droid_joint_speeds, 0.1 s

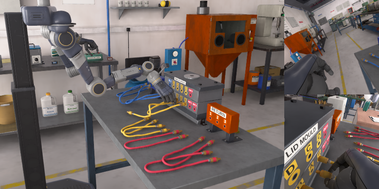R joints -5 34 4 65 -41 -76 102, 637 -304 931, 47 0 -88, 0 -100 0, 5, tips 16 32 124, 16 59 126, 6 45 63, -10 43 56, -22 42 51. L joints 33 32 39 110 40 -111 -36, 395 452 1106, 37 -20 -91, -93 -17 -34, 19, tips 15 -23 124, 15 -71 125, 6 -43 74, -10 -40 66, -21 -39 60. Torso joints 679. Base. Camera -115 -1568 1445, 39 87 -31, 91 -41 0

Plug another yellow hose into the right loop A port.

[0.01, 0.03, 0.00, -0.07, 0.00, 0.03, 0.02, 1.00, -0.002, -0.031, 0.010, -0.010, 0.020, 0.010, 0.000, 0.000, 0.000, 0.000, 0.000, 0.000, 0.000, 0.000, 0.000, 0.00, 0.00, 0.00, 0.00, 0.00, 0.00, 0.00, 0.80, 0.000, 0.000, 0.000, 0.000, 0.000, 0.000, 0.000, 0.000, 0.000, 0.000, 0.000, 0.000, 0.000, 0.000, 0.000, 0.000, 0.000, 0.000, 0.00]
